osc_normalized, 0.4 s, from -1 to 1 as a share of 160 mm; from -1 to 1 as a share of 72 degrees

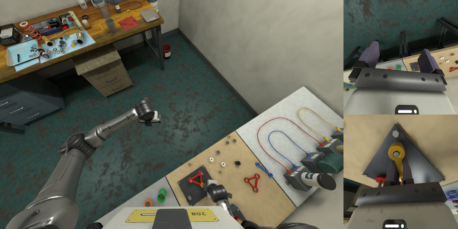R 48 -243 36, 0 0 -100, -99 13 0, 13. L 432 121 266, 0 0 -100, 0 -100 0, 94. Base. Camera 216 -1 927, 37 0 -93, -1 -100 0

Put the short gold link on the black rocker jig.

[0.000, 0.000, 0.000, 0.000, 0.000, 0.000, 0.45, 0.000, 0.000, 0.000, 0.000, 0.000, 0.000, -1.00, 0.000, 0.000, 0.000]
